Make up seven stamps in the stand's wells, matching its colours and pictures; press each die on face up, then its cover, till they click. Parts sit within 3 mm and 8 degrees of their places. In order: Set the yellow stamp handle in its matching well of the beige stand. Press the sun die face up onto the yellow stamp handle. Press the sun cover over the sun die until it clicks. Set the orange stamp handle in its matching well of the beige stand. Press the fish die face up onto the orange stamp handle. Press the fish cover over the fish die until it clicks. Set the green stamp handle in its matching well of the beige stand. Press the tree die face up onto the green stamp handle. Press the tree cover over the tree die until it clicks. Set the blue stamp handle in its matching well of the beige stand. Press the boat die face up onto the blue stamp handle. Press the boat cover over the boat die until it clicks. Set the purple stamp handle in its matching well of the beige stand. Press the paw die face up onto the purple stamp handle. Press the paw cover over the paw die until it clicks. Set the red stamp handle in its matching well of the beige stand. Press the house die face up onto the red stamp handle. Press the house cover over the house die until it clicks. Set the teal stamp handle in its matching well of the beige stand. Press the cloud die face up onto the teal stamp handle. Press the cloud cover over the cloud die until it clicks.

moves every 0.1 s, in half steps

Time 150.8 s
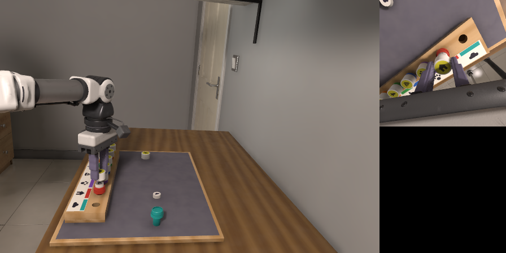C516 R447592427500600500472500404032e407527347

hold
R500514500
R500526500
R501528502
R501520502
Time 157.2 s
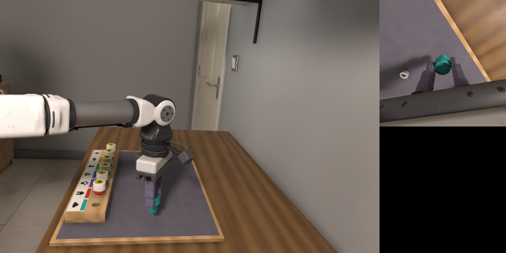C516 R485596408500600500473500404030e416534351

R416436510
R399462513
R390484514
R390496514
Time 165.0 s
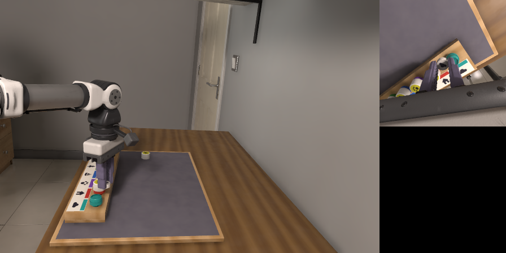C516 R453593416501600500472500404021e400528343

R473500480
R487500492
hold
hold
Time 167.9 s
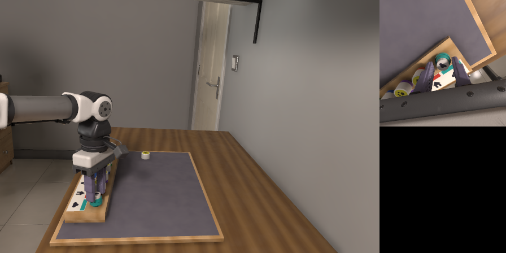C516 R449600413500600500473500404035e397532340

R500498500500500500510
R500486507
R502472520
R509472555
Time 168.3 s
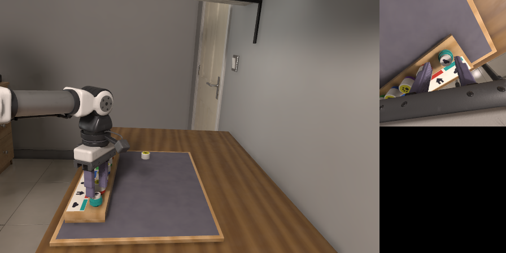C516 R449597415500600500473500404045e398530341

R515480590
R518492612
R520500618
R520504618
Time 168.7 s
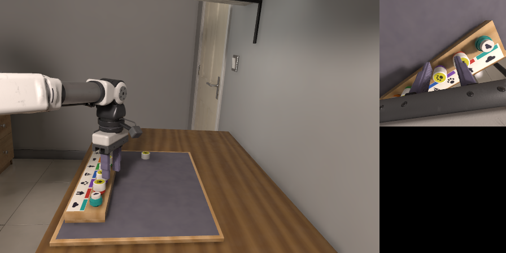C516 R454595438500600500472500404045e416527354

R518506619
R518506619
R518508619
R519506617
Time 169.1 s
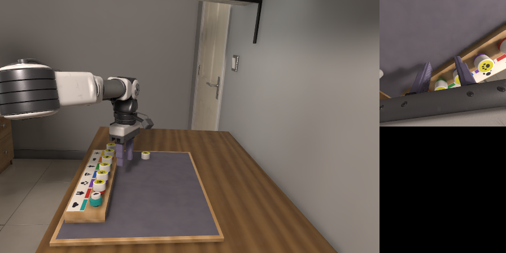C516 R458596462500600499472499404045e434527374

R519508617
R520506618
R520506618
R519506617502500499500
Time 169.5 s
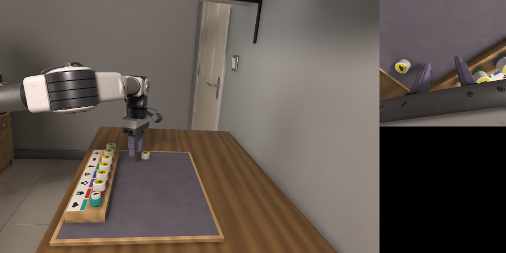C516 R462598483500600499472499404045e445529396

R519506617
R519506607
R517506593
R513504567
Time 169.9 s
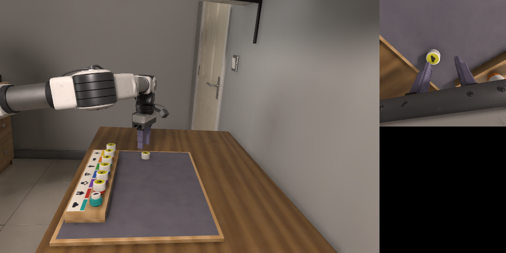C516 R466599507500600499472499404045e449532418

R508502543
R504500519
R502500506
hold
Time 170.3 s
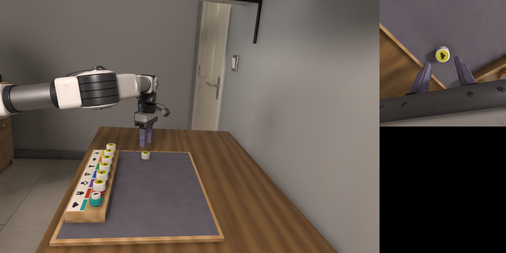C516 R467599511500600500472500404045e449533424

hold
hold
hold
R500512500
R500526500
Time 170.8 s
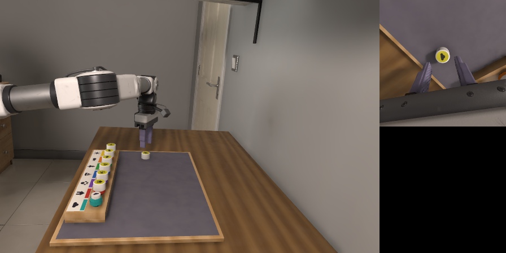C516 R467601511500600500472500404045e449533423

R500546500
R501554502
R500546500
R500530500
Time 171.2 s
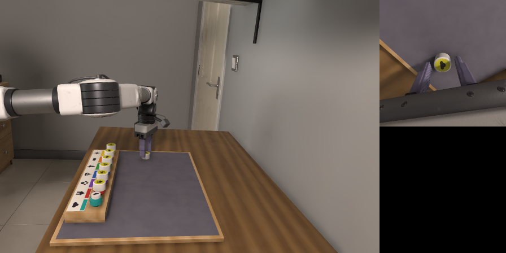C516 R467610511500600500472500404045e450538424

R500514500
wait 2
R500500500500500500460
R500500500500500500460
R500500500500500500460
hold
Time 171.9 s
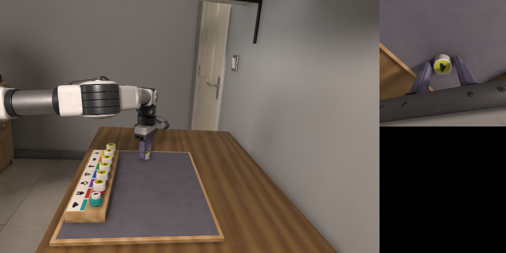C516 R467611511500600500472500404042e450539424

hold
R500500500500500500466
R500496500
R500484497
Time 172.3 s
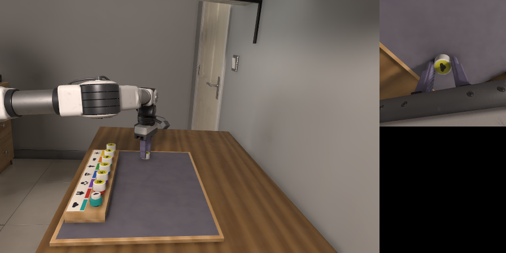C516 R467611511500600500472500404032e450539424

R500466493
R495440476
R492422457
R488428428
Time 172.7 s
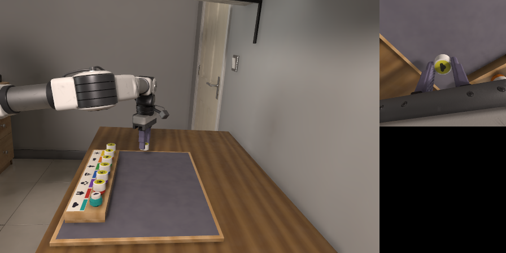C516 R466598505501600500472500404032e449533419

R485448406
R483472392
R482488388
R481498386
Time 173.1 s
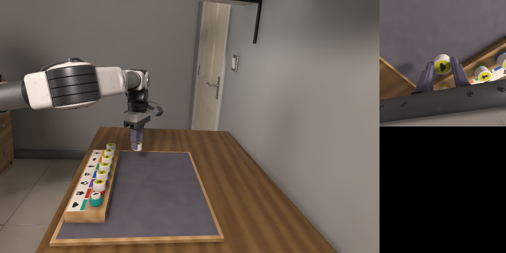C516 R462593483501600500472501404032e444527398

R481500386
R481502386
R483502385
R483500385
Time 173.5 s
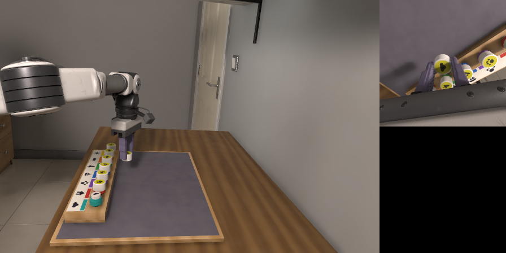C516 R458593463501600500472501404032e435526376

R483500385
R481502386
R481502386498500501500
R481500386
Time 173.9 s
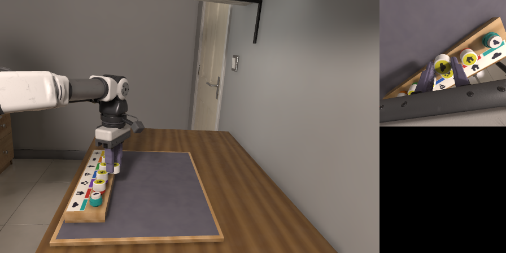C516 R454593439501600501472501404032e419527356

R482500388
R483500397
R485502410
R490500434
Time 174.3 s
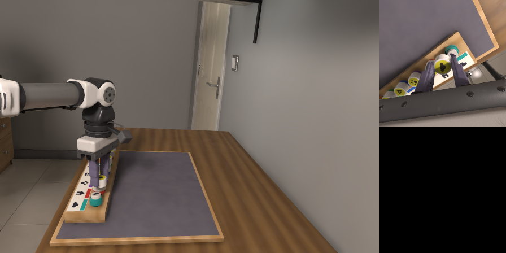C516 R450593417500600500472500404032e401529343

R493500459
R497500482
hold
hold
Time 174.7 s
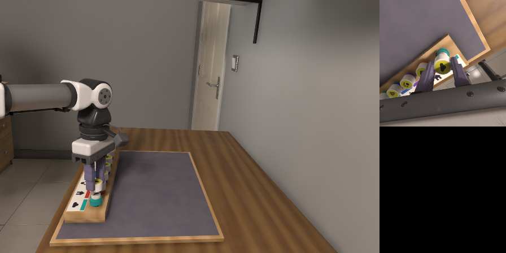C516 R449593413500600500472500404032e396530340

hold
R500514500
R500526500e503504500
R500526500
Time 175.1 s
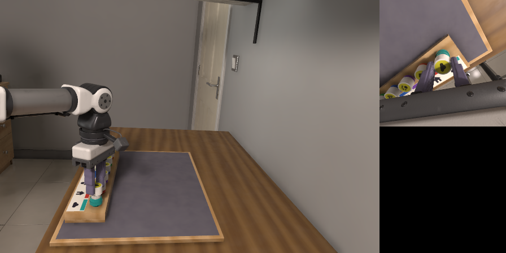C516 R449595413500600500472500404032e396530340

R502518499
R500514500
R500514500
R500516500
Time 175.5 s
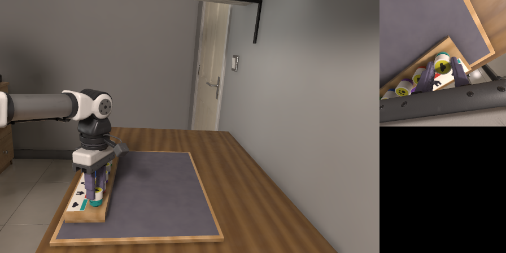C516 R449599413500600500472500404032e397531340

R500520500
R500522500
R500526500
R500528500
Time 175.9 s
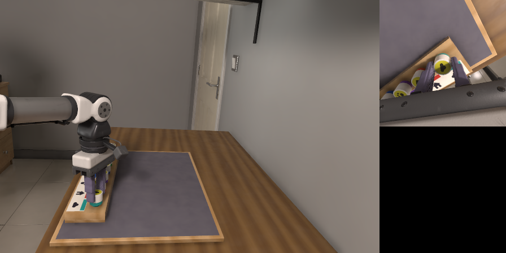C516 R449601413501600500473500404032e397532340

R500524500
R500508500
R500500500
R500492500
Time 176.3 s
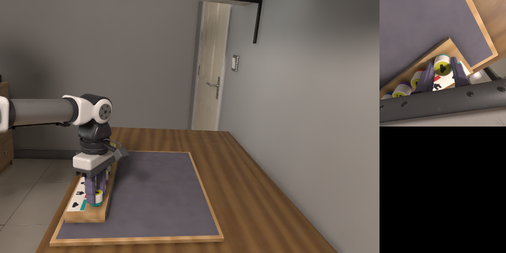C516 R449601413500600500472500404032e397533340

R500486500
R500486500
hold
hold
hold
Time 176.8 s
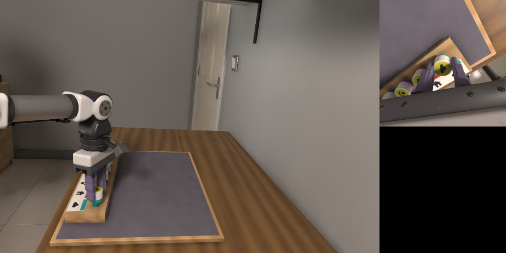C516 R449599413500600500472500404032e397532340

R500508500
R500516500500500500513
R500514500
hold
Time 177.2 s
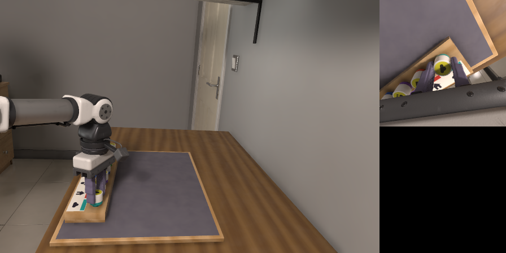C516 R449601413500600500472500404032e397533340

hold
hold
hold
hold
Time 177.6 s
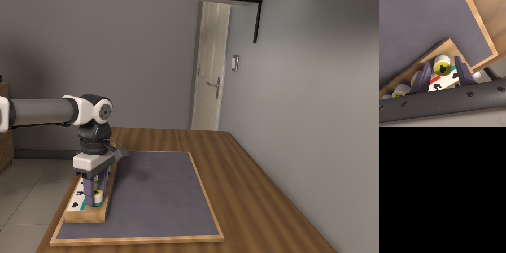C516 R449602413500600500472500404045e397533340

hold
R500498500
R500486500
R500470500
R497442500
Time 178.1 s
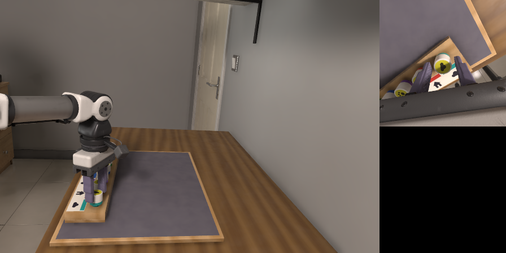C516 R449599413500600500472500404045e397531340

R493418497
R483404493
R474404487
R467414484
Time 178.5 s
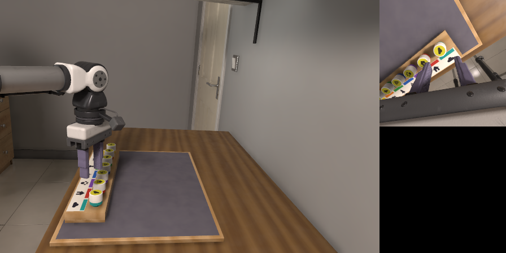C516 R446581412500600500472500404045e391523340

R467430484
R472452488
R483472493
R492488496
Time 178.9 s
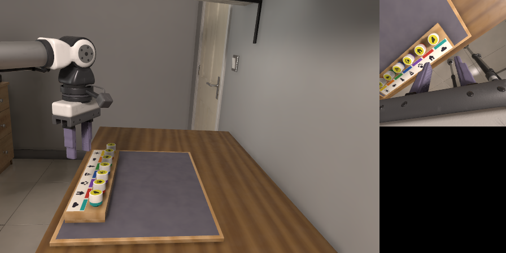C516 R441570409500600500472500404045e385520339

hold
hold
hold
hold
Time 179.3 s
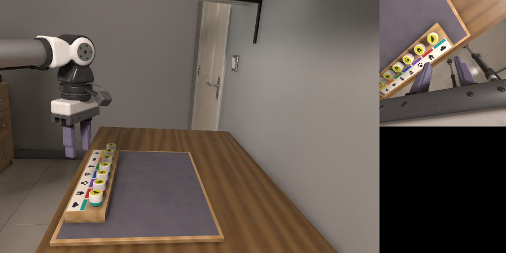C516 R440569409500600500472500404045e384520339

hold
hold
hold
hold
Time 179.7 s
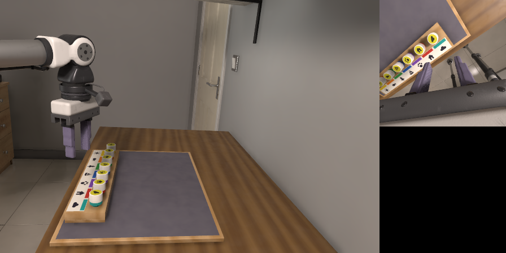C516 R440569409500600500472500404045e385520339

done
